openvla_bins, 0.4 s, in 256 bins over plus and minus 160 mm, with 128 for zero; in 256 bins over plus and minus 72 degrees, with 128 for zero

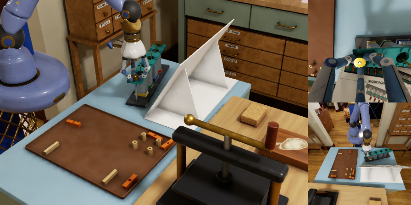R -70 -97 1455, 3 83 56, 78 -37 51, 24, tips 0 -20 146, 18 8 146, -16 13 146. Base. Camera 1660, -3 -83 -56

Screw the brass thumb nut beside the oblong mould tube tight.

128 128 128 131 196 175 14 128 128 128 127 132 128 125 124 128 128 128 128
